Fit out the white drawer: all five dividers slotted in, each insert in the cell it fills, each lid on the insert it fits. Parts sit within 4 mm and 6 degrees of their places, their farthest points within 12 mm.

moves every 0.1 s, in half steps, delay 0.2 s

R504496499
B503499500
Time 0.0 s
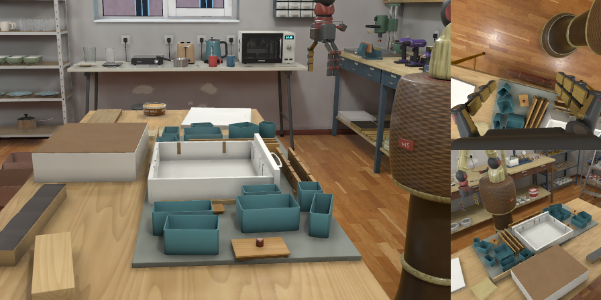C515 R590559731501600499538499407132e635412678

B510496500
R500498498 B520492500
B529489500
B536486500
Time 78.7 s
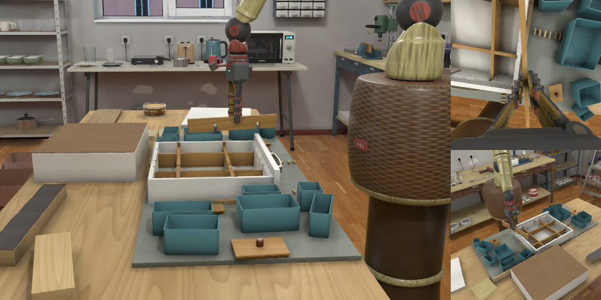C515 R510585673500600500466500594009e568430655

R491466469500462500500
R491470469500462500500
R492474471498462500500
R492478471498460500500
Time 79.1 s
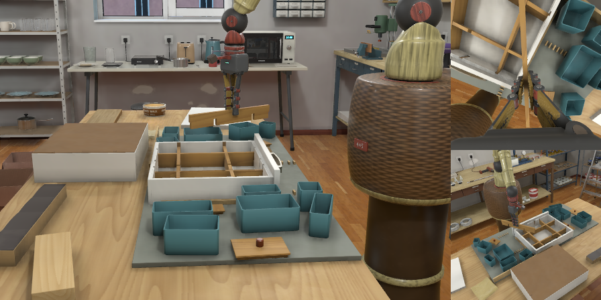C515 R507579667500600500441500581009e570426650

R490478471500460500500
R492480471500460500500
R491480469500462500500
R491482469498462500500
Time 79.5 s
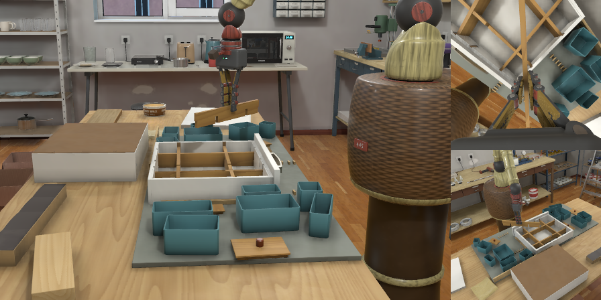C515 R505575661501600500420501560009e571425647

R492484471498462500500
R492486471500460500500
R492486471500460502500
R491486469500462502500
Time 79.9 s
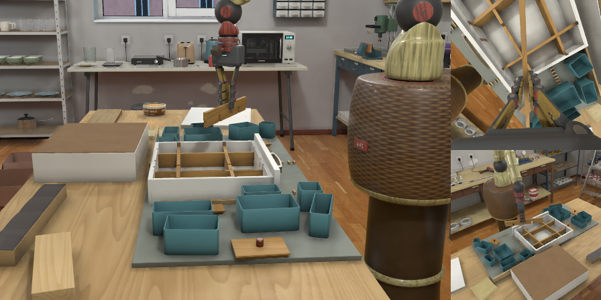C515 R502573655501600499407501536009e571424644

R491488469498462500500
R492490471500460500500
R492492471500460500500
R492494471500462500500
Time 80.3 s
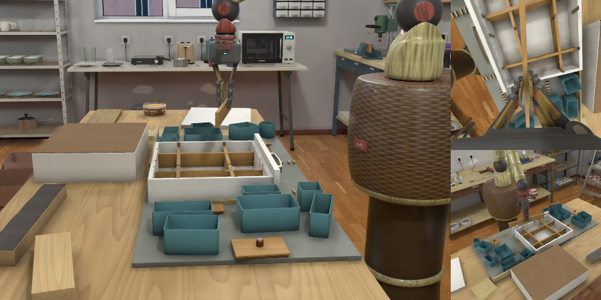C515 R500571649501600499400501508009e571423641

R492494471498462500500
R492494471498462500500
R492494471500460500500
R492496471500460500500
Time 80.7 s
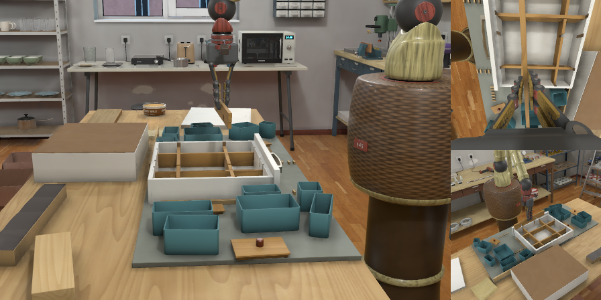C515 R497570643501600499402501480009e569424638

R493498469500460500500
R491498469500462500500
R492498471500462500500
R492498471500462500500
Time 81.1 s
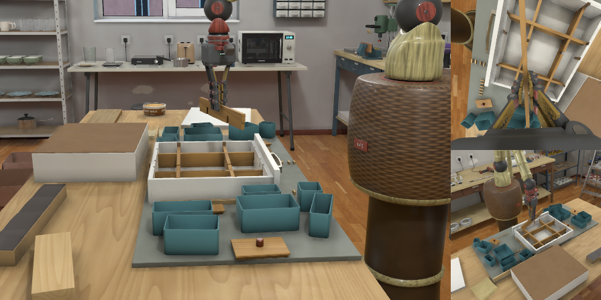C515 R495571637502600499412501453009e568425635

R492500471500460502500
R492502471500460502500
R492504471498462500500
R492506471500462500500
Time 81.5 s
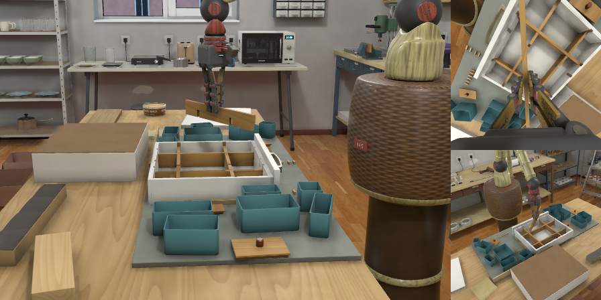C515 R493571631501600500429501430009e566426632

R490508471500460500500
R491510469500460500500
R492512471500462500500
R492512471500462500500
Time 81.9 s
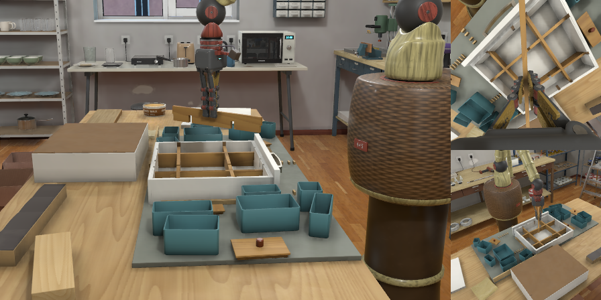C515 R490574625502600500451501413009e563429629

R494518471500460500500
R494522471500460500500
R492528471500462500500
R490536471498462500500
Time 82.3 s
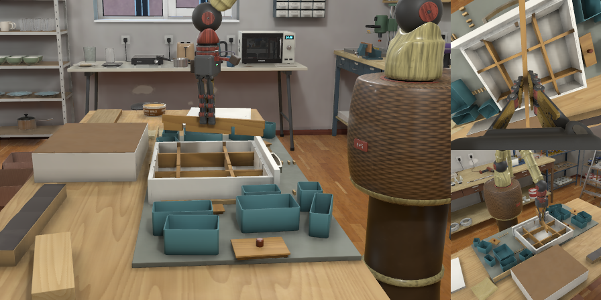C515 R488578619502600501478501402009e560433625

R492548475498466502500
R495556481500472502500
R498548488500482502500
R499532494
